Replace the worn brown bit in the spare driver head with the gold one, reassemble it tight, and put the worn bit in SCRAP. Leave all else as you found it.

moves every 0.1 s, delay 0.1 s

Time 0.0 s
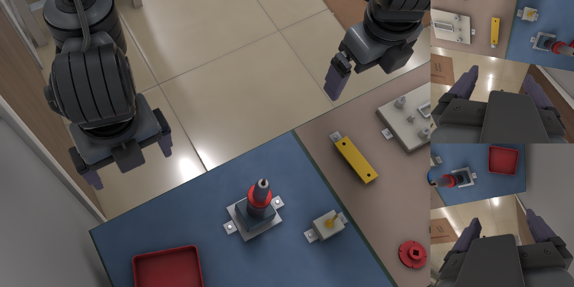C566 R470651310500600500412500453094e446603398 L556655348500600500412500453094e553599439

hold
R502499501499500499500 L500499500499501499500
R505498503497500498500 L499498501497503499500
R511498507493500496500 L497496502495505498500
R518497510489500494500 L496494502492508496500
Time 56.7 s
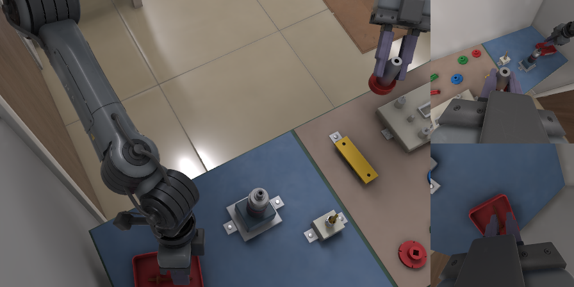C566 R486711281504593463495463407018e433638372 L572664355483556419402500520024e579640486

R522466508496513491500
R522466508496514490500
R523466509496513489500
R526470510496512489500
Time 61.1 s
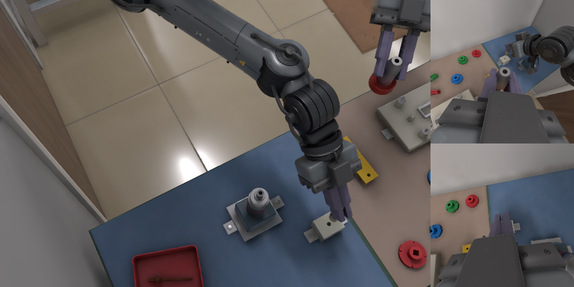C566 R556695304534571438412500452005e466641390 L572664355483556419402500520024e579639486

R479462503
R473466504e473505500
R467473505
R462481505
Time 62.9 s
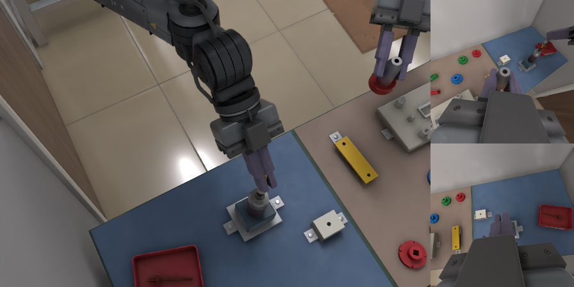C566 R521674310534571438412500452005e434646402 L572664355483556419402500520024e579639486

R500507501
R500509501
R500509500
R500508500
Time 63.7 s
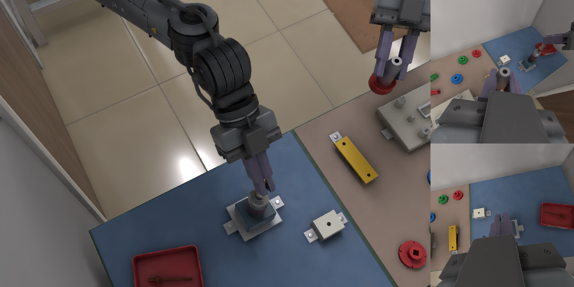C566 R521679310534570438412500452005e435646403 L572664355483556419402500520024e579639486

R500502500500500500540
R500502500500500500540
R500502500500500500540
R500502500500500500540
R500501500500500500539
hold
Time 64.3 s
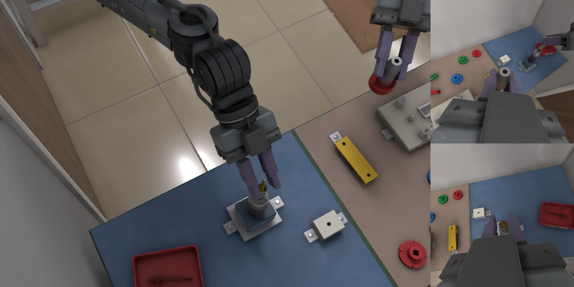C566 R521680310534571438412500452033e435646403 L572664355483556419402500520024e579639486

hold
hold
hold
hold
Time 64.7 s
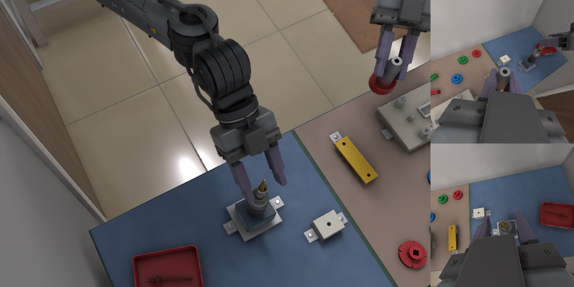C566 R521680310534571438412500452051e435646403 L572664355483556419402500520024e579639486

R499500503 L497499497
R497499507 L492499493500501500500
R492500514499500500500 L484498486500502500500e493506485
R486500521498499499500 L475497479500504500500e490508476
R482503524495498497500 L467496473500505500500
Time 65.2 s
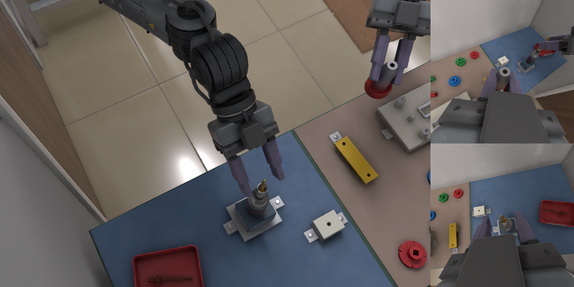C566 R519680313534570437412500452051e432646405 L569663351482556419402500522024e577641483

R481506522490496495500 L464496470500505500500
R481509520487495493500 L463496469500505500500
R481510519486494491500 L463495469500505500500
R481510519486494490500 L464495469500505500500
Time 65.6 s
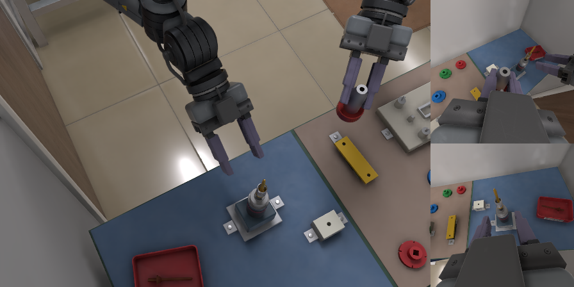C566 R511682323542559431415499448051e417642416 L553662338476556421404500529024e573644468

R481509519486494490500 L464495469500505500500
R483508517487494490500 L464495469500505500500
R486507514489494492500 L464496469500505500500
R491505510492496494500 L466497471500504500500
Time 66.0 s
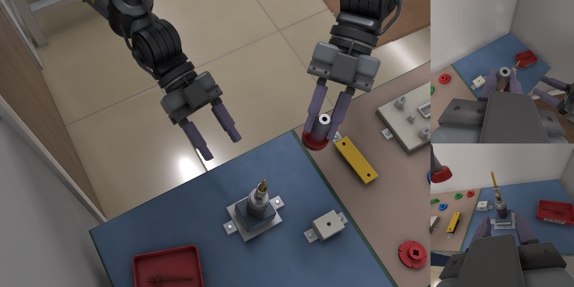C566 R503686332556537425420500440051e404635421 L537660325470556423407500537024e567644452

R495502506496498496500 L470499475500503500500
L474501480500502500500
R500500500 L478503484
L484503488
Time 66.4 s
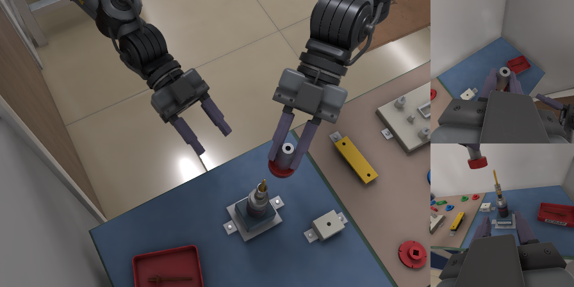C566 R500687335561528425422500437051e401633422 L523659313466557425409500541024e562642440

L490503493500500501500
L494502496
hold
hold
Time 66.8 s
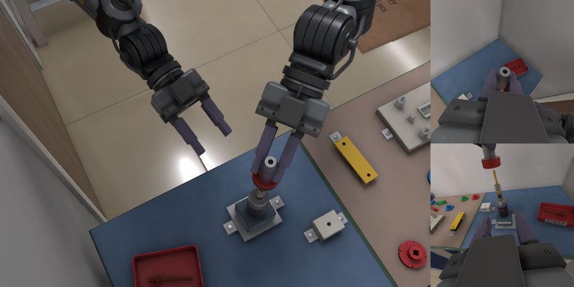C566 R500687335560528425422500437051e401633422 L518661310465556425409500542024e560641436

hold
hold
L500503500499500500500
L500508500498500500500
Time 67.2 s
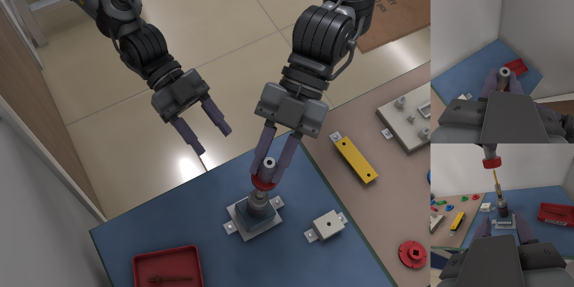C566 R500687334560528425422500437051e401633422 L518661309465556425409500542024e559641436

L501515501498500501500
L500521501497500501500
L500523500497500501500
L500522500498500501500
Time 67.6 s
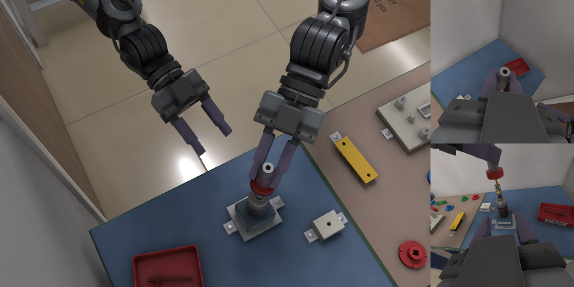C566 R500687334560528425422500437051e401633422 L518668310465553423409500542024e560641438

L501519500499500501500
L500517500
L500517500
L500517500
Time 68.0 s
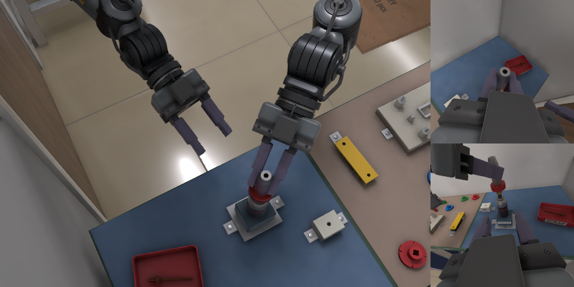C566 R500687334560528425422500437051e401633422 L518677309464551422409500542024e560642439

L500516500
L500516500
L500514500
L500511500
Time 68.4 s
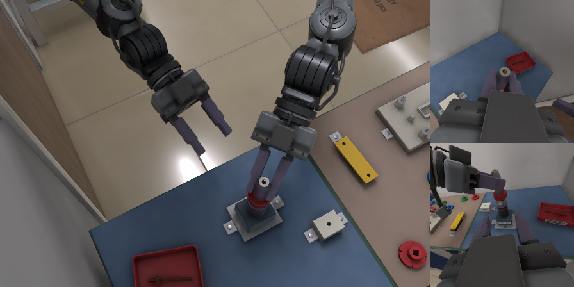C566 R500687334560528425422500437051e401633422 L518684309464551422409500542024e559642439

L500507500
L500504500
hold
hold
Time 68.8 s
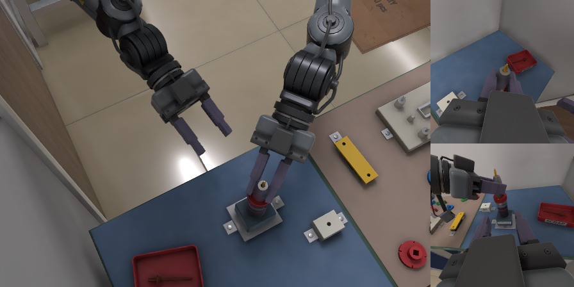C566 R500687334560528425422500437051e401633422 L518687309464551422409500542024e559641438

L500502500500500500526
hold
hold
hold
hold
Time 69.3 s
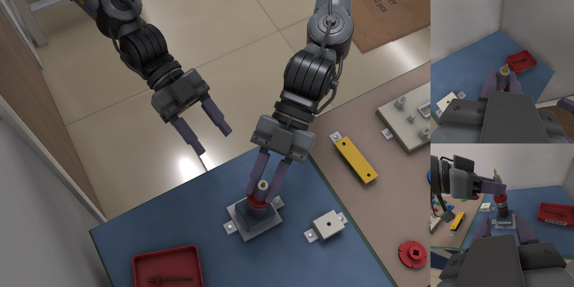C566 R500687334560528425422500437051e401633422 L518687309464551422409500542024e559642438

hold
hold
hold
L502499504
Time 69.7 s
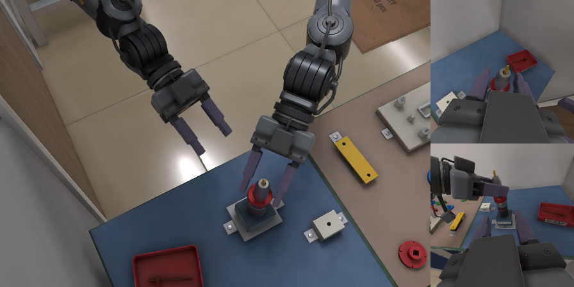C566 R500687334560528425422500437051e401633422 L518687309464551422409500542050e559641438

L504498509501500499500
R500501500 L509496519503500499500
R501501499499500500500 L514493529504500498500
R506503494499500499500 L519491537503499498500
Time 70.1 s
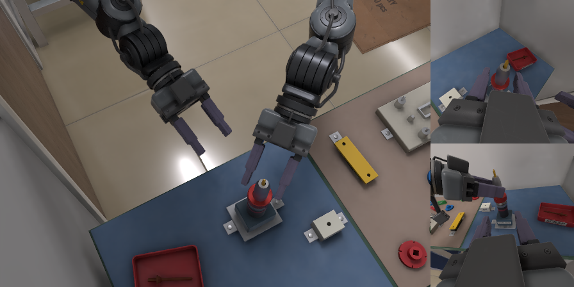C566 R500687334560528425422500437051e401633422 L520686314465553423409500542050e560643442

R513507487498501498500 L522491540502498499500
R520510479496501497500 L523490540502498499500
R526512472495501497500 L524490540502498499500
R527512470496501497500 L524490539501498500500
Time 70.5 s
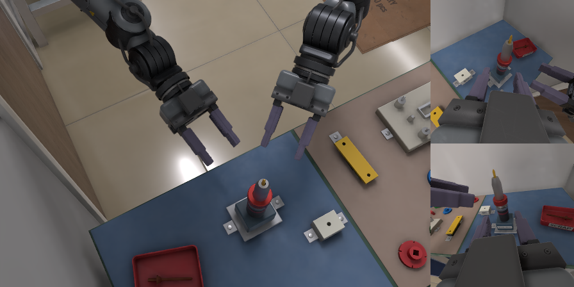C566 R505690329561523424422500438051e408637419 L529682331468557424408500540050e567645460

R525509473497500498500 L523491539501498500500
R520507477499500499500 L521492536501498500500
R516504479 L516493529500498500500
R512502484500500500500 L511495519
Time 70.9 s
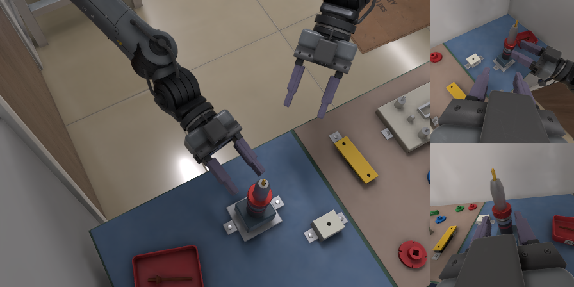C566 R516695317561517423421500438051e421643410 L539678348470559424407500537050e573643477

R508501489 L505498509
R504501494 L501499502501500500500
L500500500
hold
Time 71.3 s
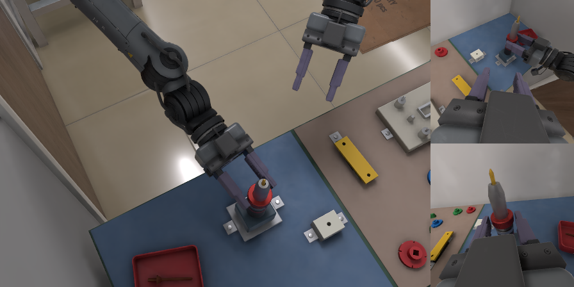C566 R520695312561517423421500438051e426644407 L542676353471559424407500535050e576641482

hold
hold
R497500497
R496500494
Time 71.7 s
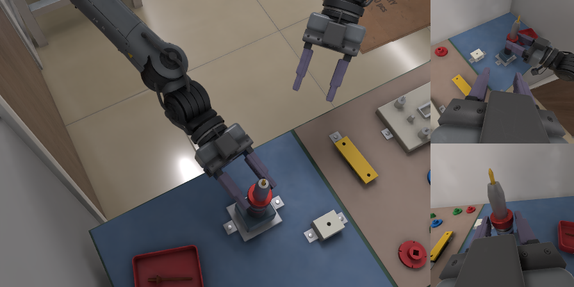C566 R520695312561517423421500438051e426644406 L542676353471559424406500535050e576641482

R504500487
R512500479
R517499474
R516499475
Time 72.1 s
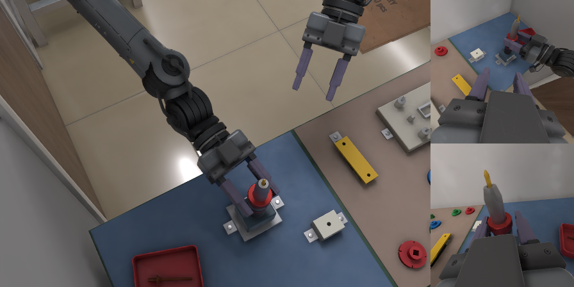C566 R522696308562517423422500437051e429645403 L542676354471559425406500535050e576641482

R514499487
R509498500
R499500513
R489501522
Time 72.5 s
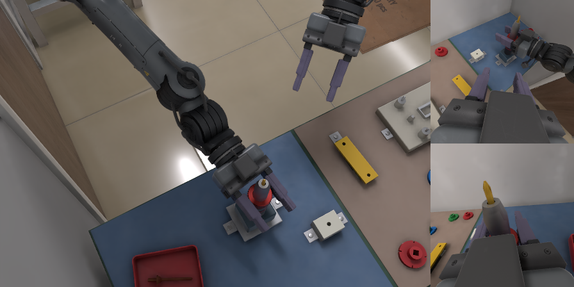C566 R528695302561517422421500438051e435646399 L542676353471559424406500535050e576641482

R485501528e479498516
R484500525
R485501512
R489501498
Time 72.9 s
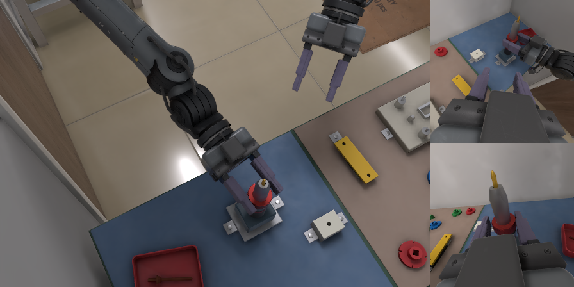C566 R522695311561518423421500438051e427645405 L542676353471559424407500535050e576641482

R500500485
R513499478
R517499474
R516499475
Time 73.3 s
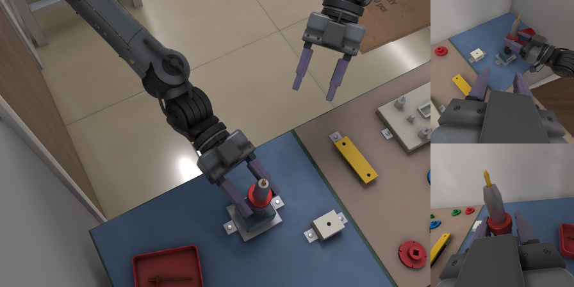C566 R522696308562517423422500438051e428645402 L542676354471559425406500535050e576641482

R514499488
R510498500
R499499513
R489501522
